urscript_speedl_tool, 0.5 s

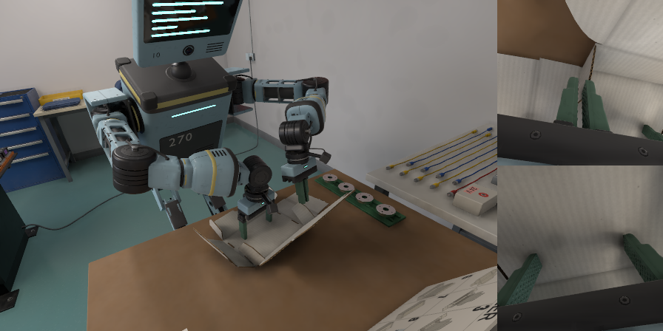R -22 559 653, -6 100 7, -74 0 -68, 100. L 128 478 672, 10 97 -20, -73 -7 -68, 7. Base. Camera 575, -4 46 89, 100 9 0

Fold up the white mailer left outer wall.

speedl(in_tool([0.022, 0.017, -0.051, 0.00, -0.01, 0.00]), a=5) # right
rq_move(60) # right
speedl(in_tool([-0.089, -0.172, 0.003, 0.00, -0.20, 0.00]), a=5) # left
rq_move(69) # left
set_base([0.000, 0.000, 0.000])
